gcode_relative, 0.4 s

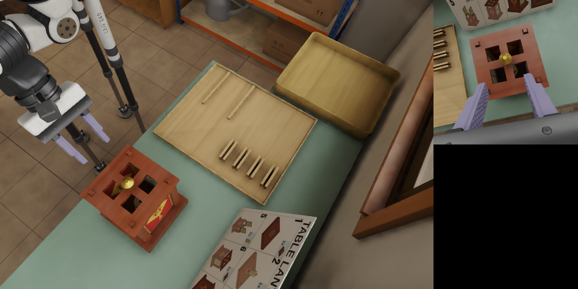R 708 -103 347, 48 13 -87, 26 -97 0, 49. Base. Camera 1050 -83 875, -33 31 -89, 62 78 4

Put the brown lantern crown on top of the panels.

M2
